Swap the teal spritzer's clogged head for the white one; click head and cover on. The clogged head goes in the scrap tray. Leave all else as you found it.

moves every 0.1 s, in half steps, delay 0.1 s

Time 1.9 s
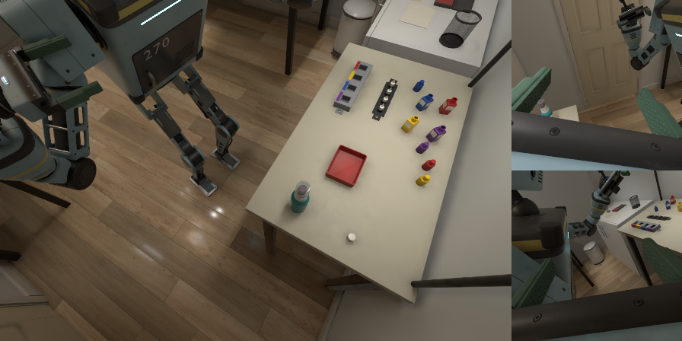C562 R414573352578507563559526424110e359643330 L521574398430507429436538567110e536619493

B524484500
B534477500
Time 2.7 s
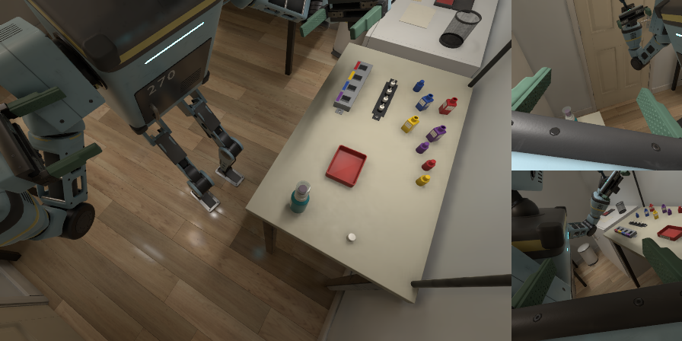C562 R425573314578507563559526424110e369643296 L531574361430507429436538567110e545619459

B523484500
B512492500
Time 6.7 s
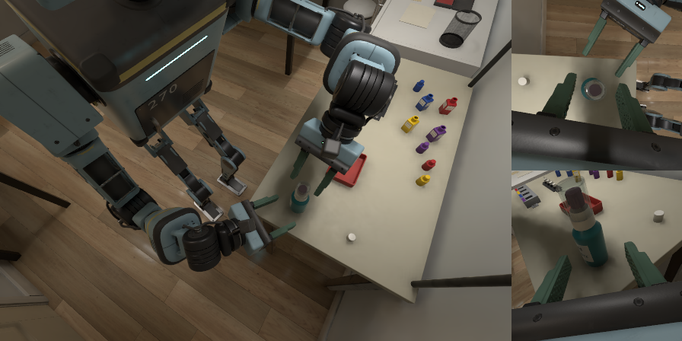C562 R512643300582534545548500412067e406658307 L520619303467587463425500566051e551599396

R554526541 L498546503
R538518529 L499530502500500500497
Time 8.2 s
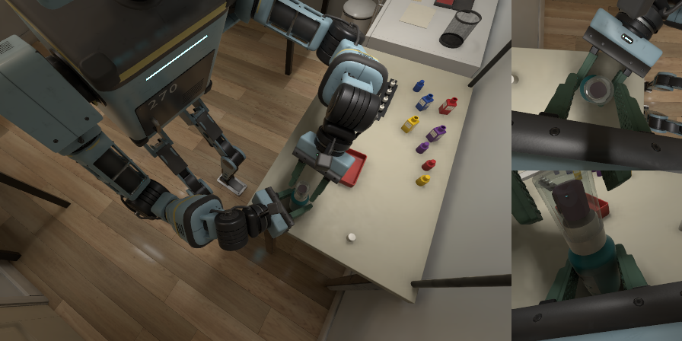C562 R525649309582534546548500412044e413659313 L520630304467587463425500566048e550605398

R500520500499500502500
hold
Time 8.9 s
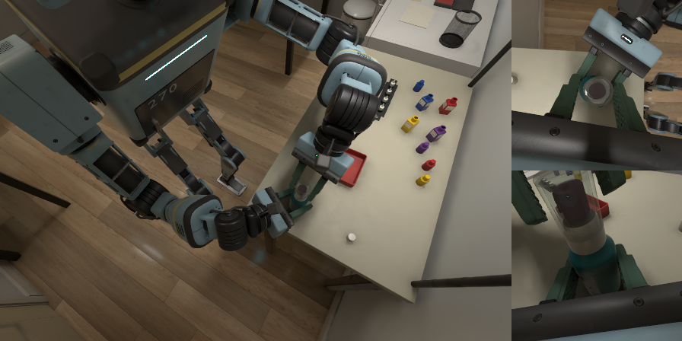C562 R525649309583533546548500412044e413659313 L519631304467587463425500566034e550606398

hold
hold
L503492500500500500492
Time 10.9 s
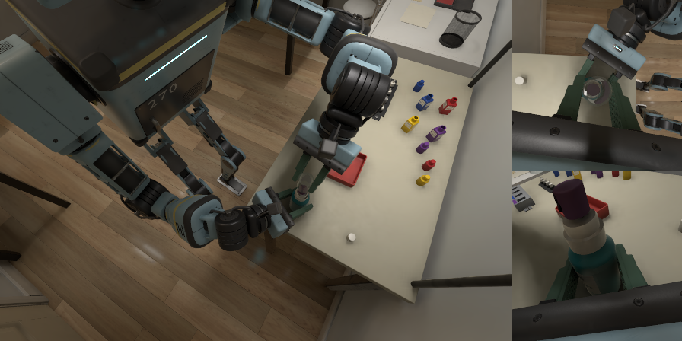C562 R525649309583533545548500412044e413659313 L520620304467587463425500566032e551599396

L556498515500496500500
L563522520500494500500
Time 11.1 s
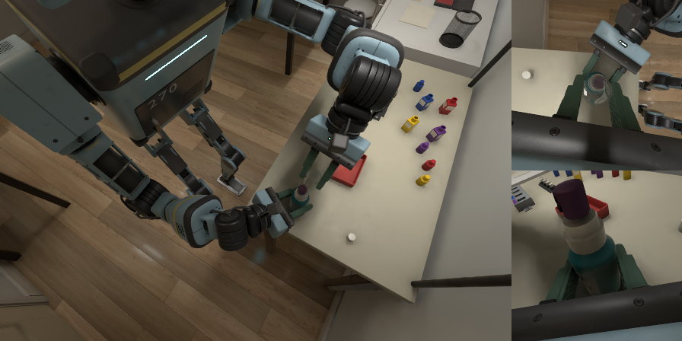C562 R525649309583533545548500412044e413659313 L525618305468587462424500564032e552599398

L561548519500494500500
L555570517500494500500
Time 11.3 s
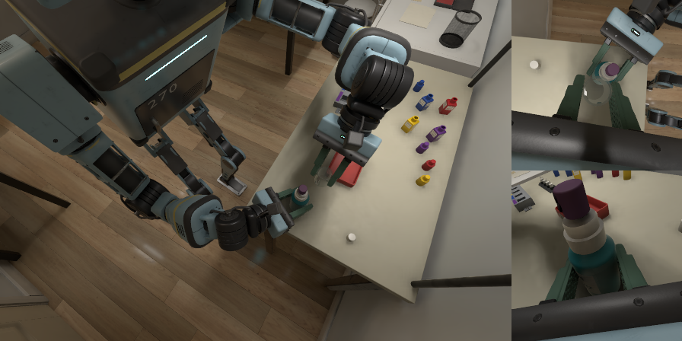C562 R525649309583533545548500412044e413659313 L532621308469587461422500563032e553600401

L541586512
L527596508500496500500e496538525
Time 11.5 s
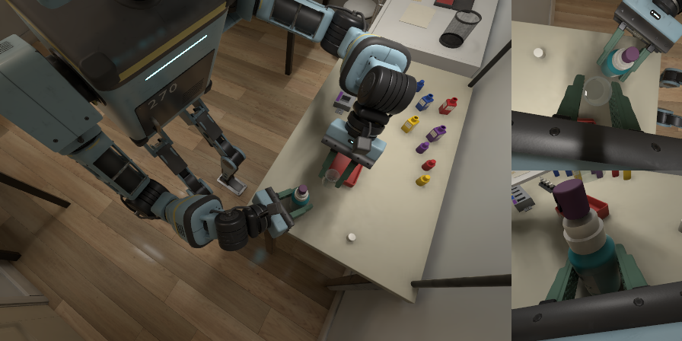C562 R525649309583533545548500412044e413659313 L537630309470587461421500561032e554603405

L515596504
L509590502
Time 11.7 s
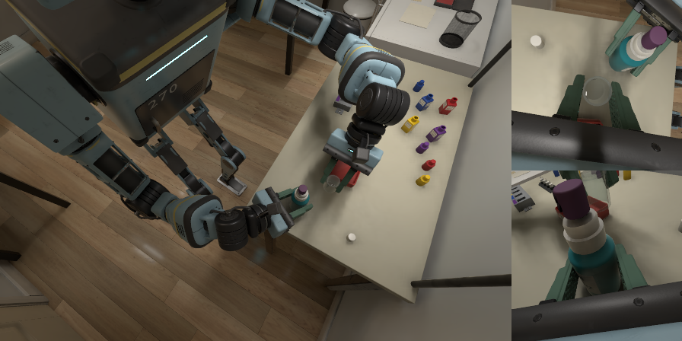C562 R525649309583533545548500412044e413659313 L539640310470587460420500560032e553607408

L504568501
L500546500
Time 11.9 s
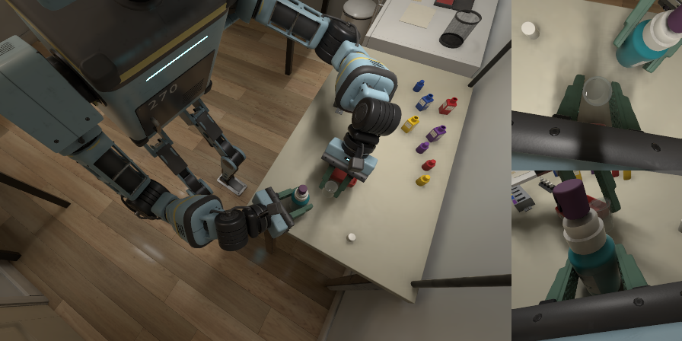C562 R525649309583533545548500412044e413659313 L540649310470587460420500560032e552611409

L501526498
L501516498
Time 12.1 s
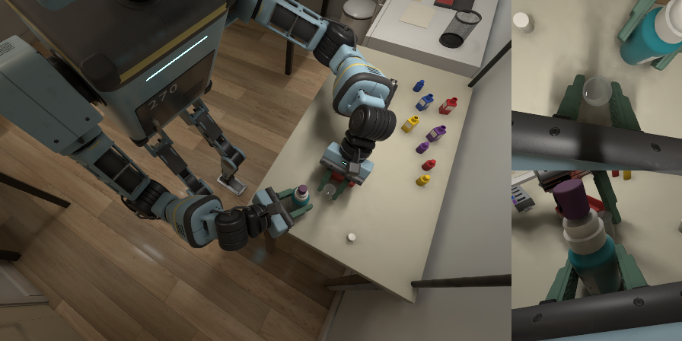C562 R525649309583533545548500412044e413659313 L540653310470587460420500560032e551614410

hold
hold
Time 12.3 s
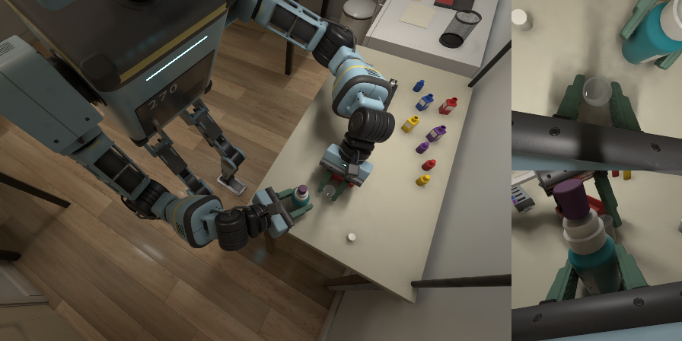C562 R525649309583533545548500412044e413659313 L540654310470587460420500560032e551615410

hold
L501502498500500500511
hold
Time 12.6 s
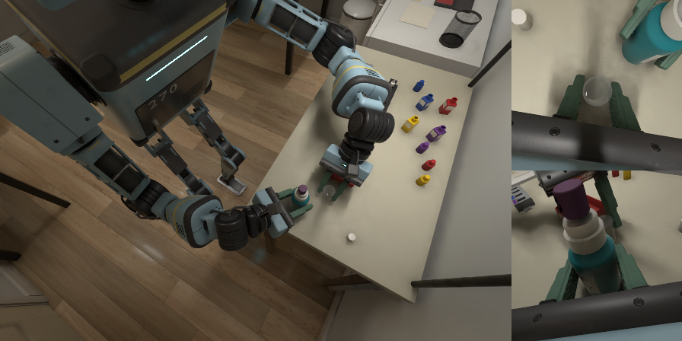C562 R525649309583533545548500412044e413659313 L540654310470587460420500560032e551615410

hold
L500500500
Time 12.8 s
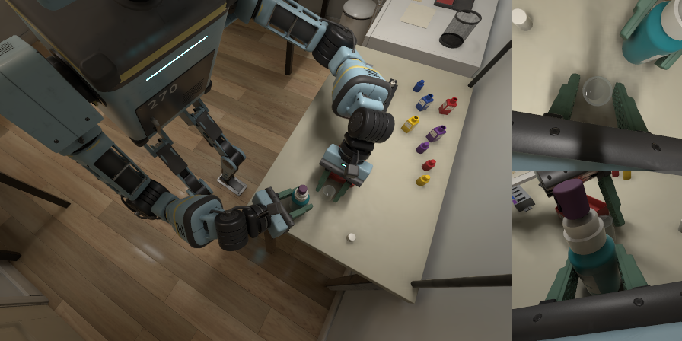C562 R525649309583533545548500412044e413659313 L540655310470587460420500560043e551615410

L500486500
L500464500502502501500
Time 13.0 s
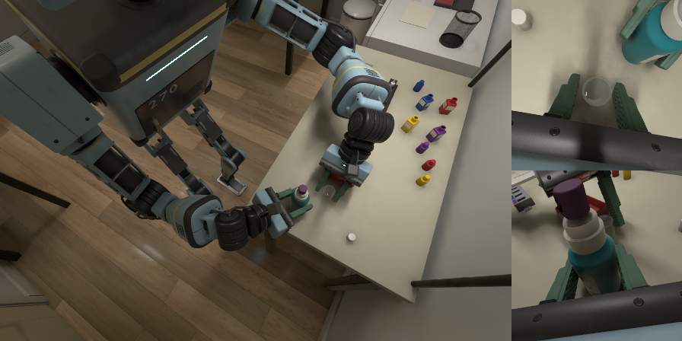C562 R525649309583533545548500412044e413659313 L540654310470587460420500560043e551615410

L498436499500504500500
L494410495500504500500e514456488
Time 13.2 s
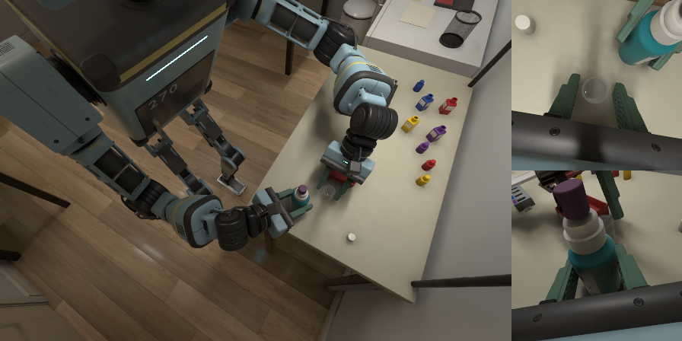C562 R525649309583533545548500412044e413659313 L540649311470587461421500561043e551613409

L482398491500504500500e513450480
L464398488500506500500e507452470
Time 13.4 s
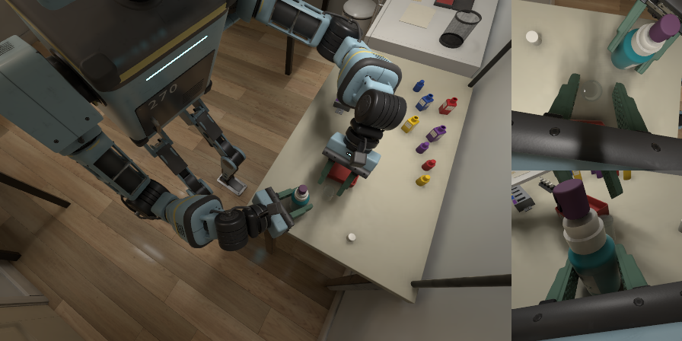C562 R525649309583533545548500412044e413659313 L539639310469587461422500562043e553609408

L448416483502506501500
L437436477502504501500
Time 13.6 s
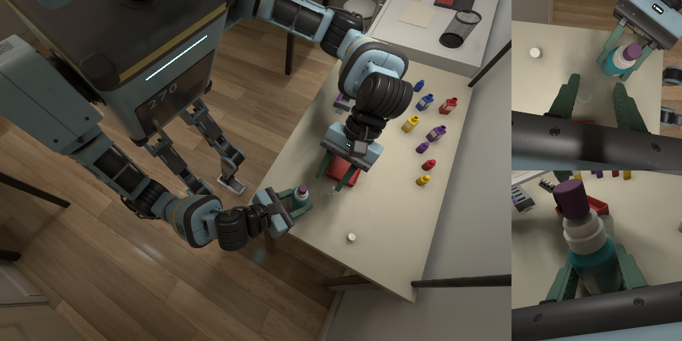C562 R525649309583533545548500412044e413659313 L534628309469587461423500564043e554604405

L435466476500504500497
L445500480500504500500
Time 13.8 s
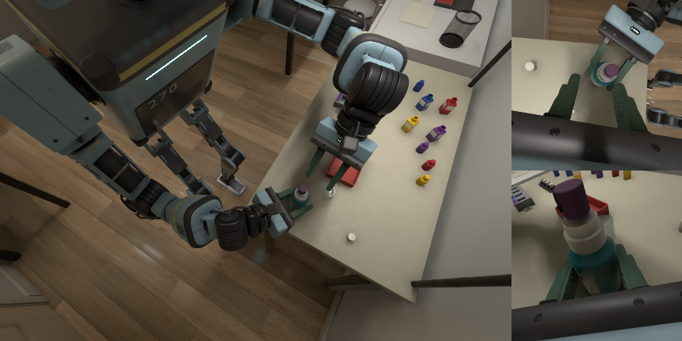C562 R525649309583533545548500412044e413659313 L527622306468587462424500565043e553601401

L463526486500502500493
L482540494
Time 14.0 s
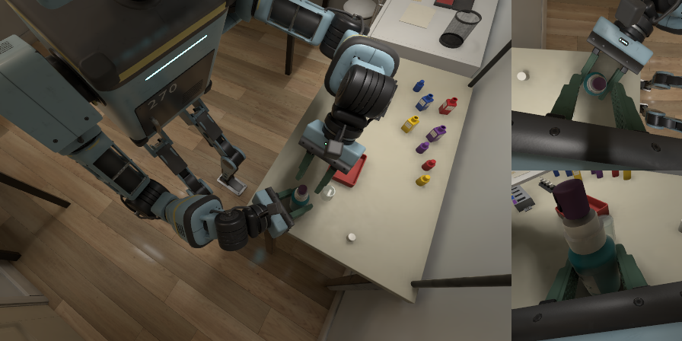C562 R525649309583533545548500412044e413659313 L521623304468587463425500566035e552601398

L497536498
L501526498
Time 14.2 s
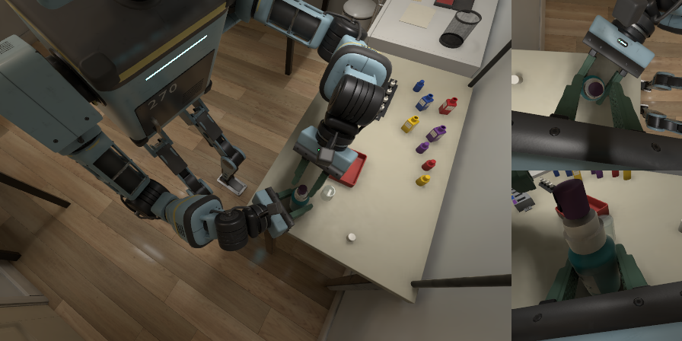C562 R525649309583533545548500412044e413659313 L520627304468587463425500566035e551603397

L501514498
hold
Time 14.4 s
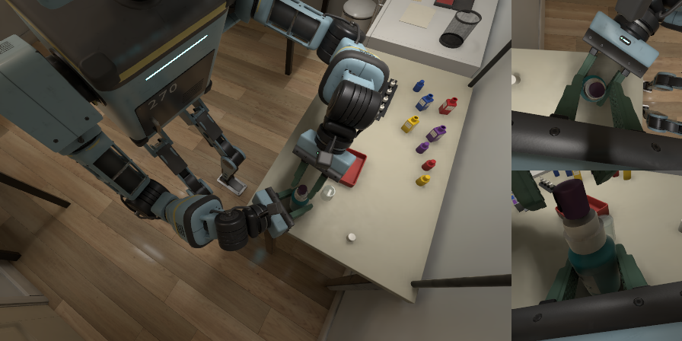C562 R525649309583532545548500412044e413659313 L520629304468587462425500566035e551605398

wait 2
L501500498500500500474
hold
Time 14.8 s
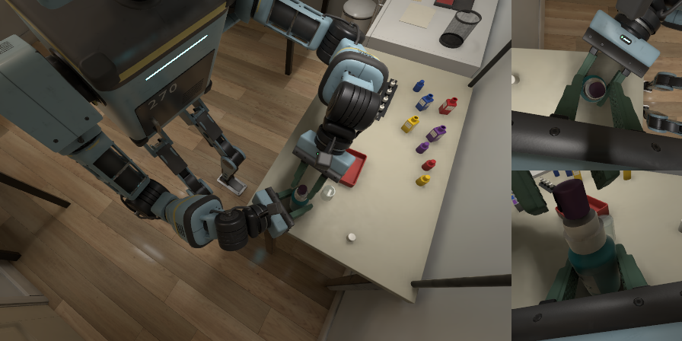C562 R525649309583533545548500412044e413659313 L520629304468587462425500566035e551605398

hold
hold
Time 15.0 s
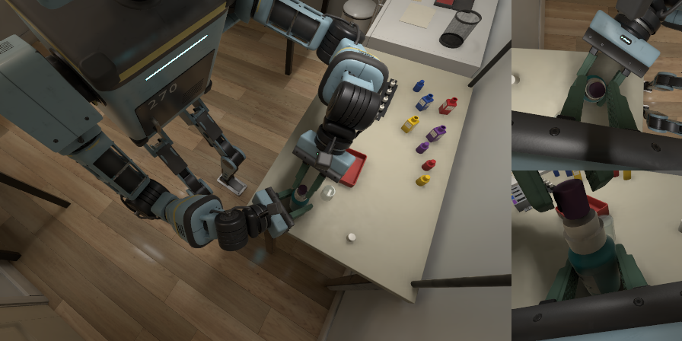C562 R525649309583532545548500412044e413659313 L520629304467587463425500566020e551605398

hold
hold
L502496497
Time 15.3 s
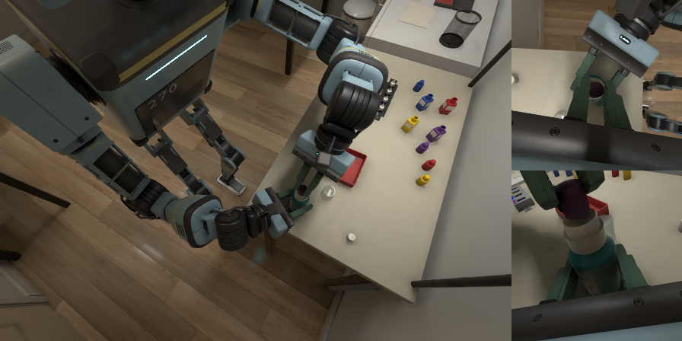C562 R525649309583532545548500412044e413659313 L520629304467587463425500566017e551605398

L502484497
L502470497
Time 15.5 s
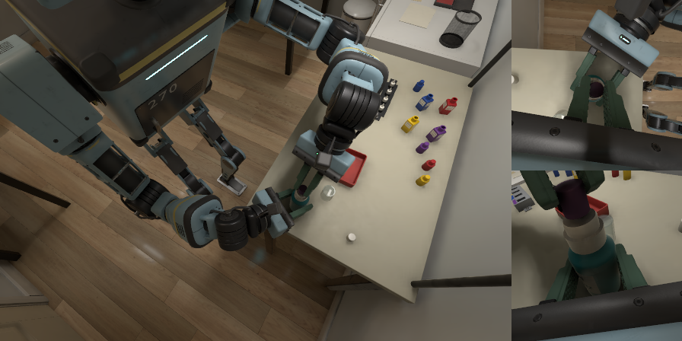C562 R525649309583532545548500412044e413659313 L520629304467587463425500566017e551605398

L502454497
L503456500
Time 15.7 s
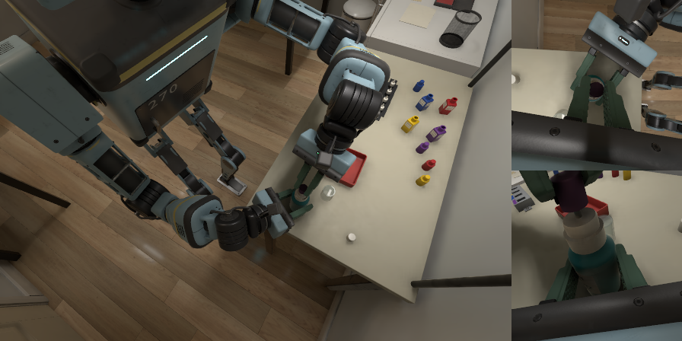C562 R525649309583532545548500412044e413659313 L520626303468587463425500566017e551604397

hold
hold
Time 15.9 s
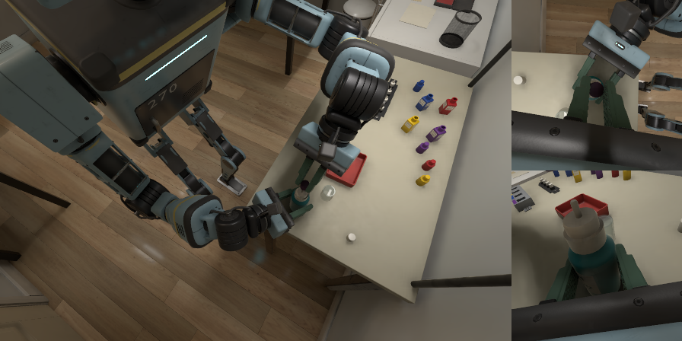C562 R525649309583532545548500412044e413659313 L520622304468587462425501566017e551602397

hold
hold
L512494507502498501500
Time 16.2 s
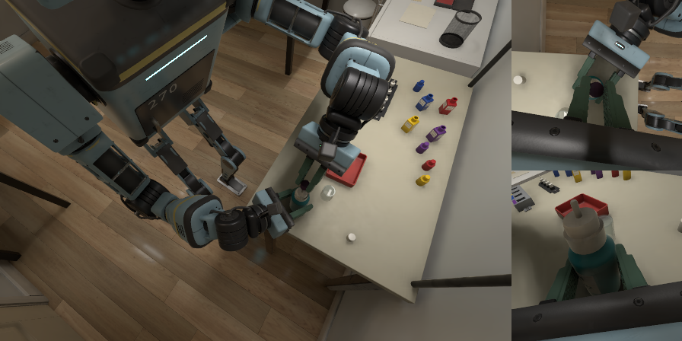C562 R525649309583532545548500412044e413659313 L520622304468587462425500566017e551602397

L528488519500494500500e513488523
L552488537500488500500e522488547
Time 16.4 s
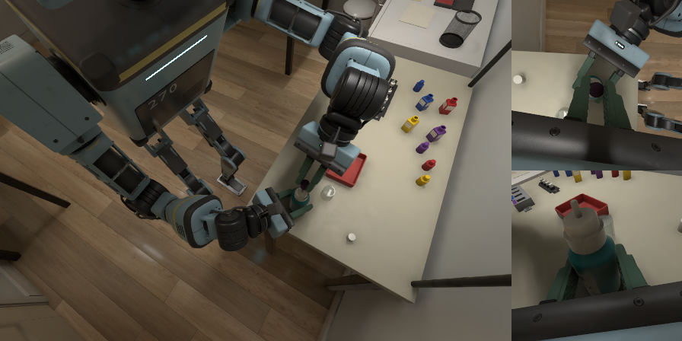C562 R525649309583532545548500412044e413659313 L521622304468587463424500565017e551601397

L571494552500484500500
L580512556500482500500
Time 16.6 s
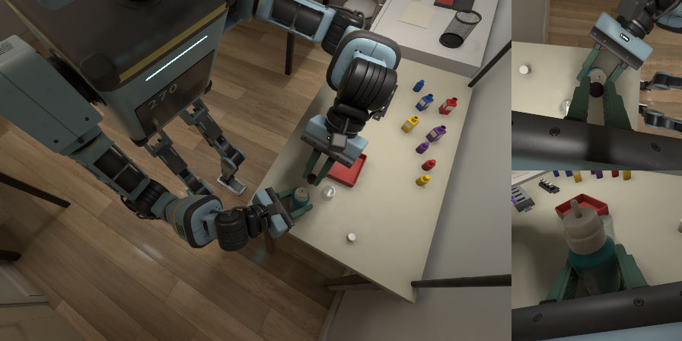C562 R525649309583532545548500412044e413659313 L526621308469587461422500562017e554600402

L580534556500482500500
L573558553502482501500
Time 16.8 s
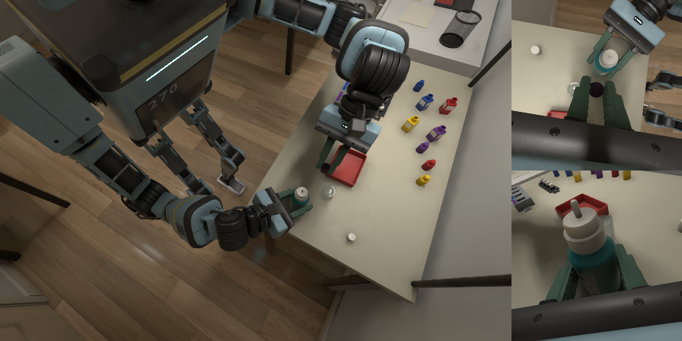C562 R525649309583532545548500412044e413659313 L535621314472587459418500557017e556601410

L566570548502484501500
L560580541500484500500
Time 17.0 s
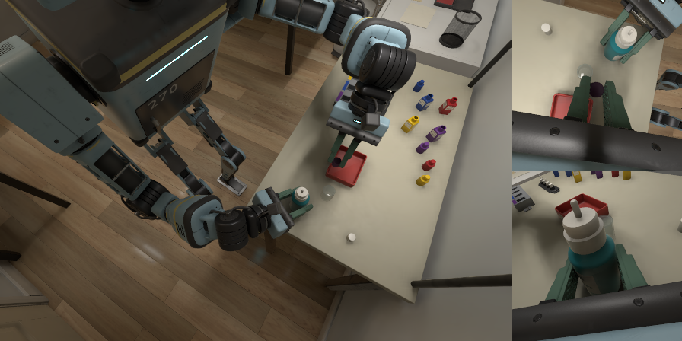C562 R525649309583532545548500412044e413659313 L543627320474587457414500551017e556603418

L555580537501484498500
L543566530501486498500e494516544
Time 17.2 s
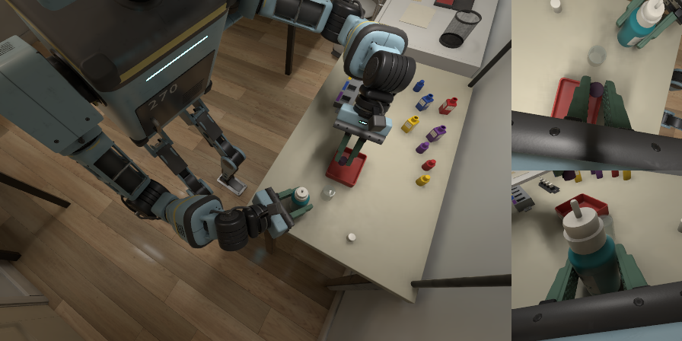C562 R525649309583532545548500412044e413659313 L549635325477587456411500546017e556607425

L530546520500492500500e495508529
L517526511500496500500
